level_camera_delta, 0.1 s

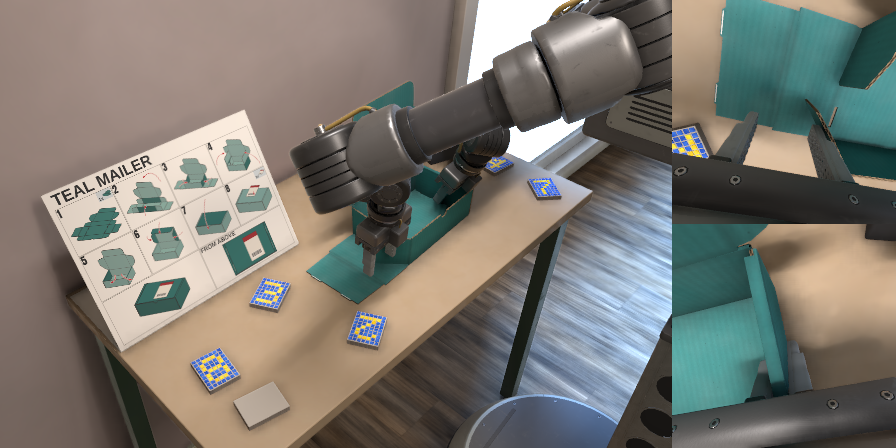R 245 857 1175, -31 91 28, 67 0 74, 10. L 88 824 920, -3 99 12, 66 -7 75, 58. Camera 875, 0 62 78, 100 0 0

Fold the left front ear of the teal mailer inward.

R500506500503499502491 L506500536500500500500
